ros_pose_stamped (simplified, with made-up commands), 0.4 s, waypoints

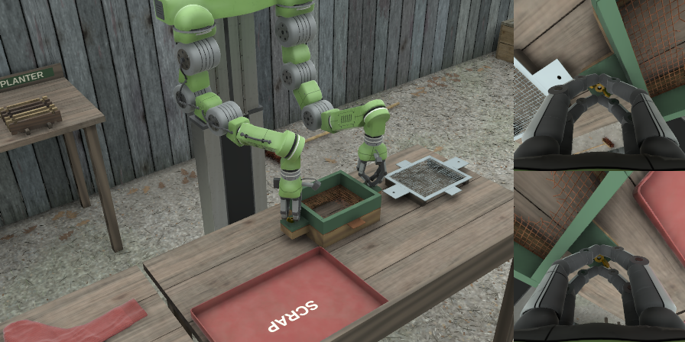R 499 -138 93, 0 0 -100, 71 -71 0, 0, tips 19 -4 146, 18 6 146, -18 3 145, -18 -7 146. L 498 198 92, 0 0 -100, -52 -86 0, 0, tips 18 5 146, 18 -7 146, -18 -9 146, -18 4 146. Base. Camera 1678 -981 1150, -73 45 -52, 55 83 -5
right_pose: {position: {x: 0.4986, y: -0.1380, z: 0.0925}, orientation: {x: 0.924, y: 0.382, z: -0.002, w: 0.001}}
right_gripper: {position: 0.0000}
right_thumb: {thumb_x: 0.0189, thumb_y: -0.0037, thumb_z: 0.1459}
right_index: {index_x: 0.0184, index_y: 0.0063, index_z: 0.1460}
right_middle: {middle_x: -0.0184, middle_y: 0.0027, middle_z: 0.1455}
right_ring: {ring_x: -0.0184, ring_y: -0.0074, ring_z: 0.1461}
left_pose: {position: {x: 0.4982, y: 0.1983, z: 0.0923}, orientation: {x: 0.964, y: -0.268, z: -0.001, w: 0.002}}
left_gripper: {position: 0.0000}
left_thumb: {thumb_x: 0.0184, thumb_y: 0.0053, thumb_z: 0.1462}
left_index: {index_x: 0.0184, index_y: -0.0074, index_z: 0.1457}
left_middle: {middle_x: -0.0184, middle_y: -0.0087, middle_z: 0.1461}
left_ring: {ring_x: -0.0184, ring_y: 0.0045, ring_z: 0.1459}
base: {forward: 0.0000, left: 0.0000, turn_left: 0.000}

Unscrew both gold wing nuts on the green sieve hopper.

right_pose: {position: {x: 0.4988, y: -0.1377, z: 0.0924}, orientation: {x: 0.923, y: 0.384, z: -0.002, w: 0.001}}
right_thumb: {thumb_x: 0.0188, thumb_y: 0.0022, thumb_z: 0.1429}
right_index: {index_x: 0.0184, index_y: -0.0037, index_z: 0.1420}
right_middle: {middle_x: -0.0184, middle_y: -0.0072, middle_z: 0.1415}
right_ring: {ring_x: -0.0184, ring_y: 0.0036, ring_z: 0.1421}
left_pose: {position: {x: 0.4981, y: 0.1984, z: 0.0918}, orientation: {x: 0.965, y: -0.263, z: -0.001, w: 0.002}}
left_thumb: {thumb_x: 0.0184, thumb_y: 0.0025, thumb_z: 0.1450}
left_index: {index_x: 0.0184, index_y: -0.0049, index_z: 0.1449}
left_middle: {middle_x: -0.0184, middle_y: -0.0047, middle_z: 0.1445}
left_ring: {ring_x: -0.0184, ring_y: 0.0019, ring_z: 0.1448}
base: {forward: 0.0001, left: -0.0002, turn_left: 0.000}
